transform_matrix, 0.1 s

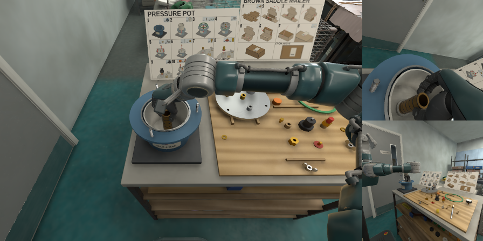R 482 46 122, 1 0 -100, 67 75 0, 26, tips 16 25 124, 24 65 125, 6 66 125, -10 43 56, -22 42 51. Base. Head 0 52. Camera 129 -3 540, 62 0 -79, 0 -100 0
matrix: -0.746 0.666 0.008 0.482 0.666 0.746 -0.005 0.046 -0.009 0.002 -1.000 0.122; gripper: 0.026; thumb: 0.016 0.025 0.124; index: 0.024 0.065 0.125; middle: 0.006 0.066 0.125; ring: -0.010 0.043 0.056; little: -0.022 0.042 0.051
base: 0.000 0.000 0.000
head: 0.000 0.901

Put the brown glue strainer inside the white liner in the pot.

gripper: 0.027; thumb: 0.015 0.025 0.124; index: 0.025 0.067 0.125; ring: -0.010 0.042 0.056
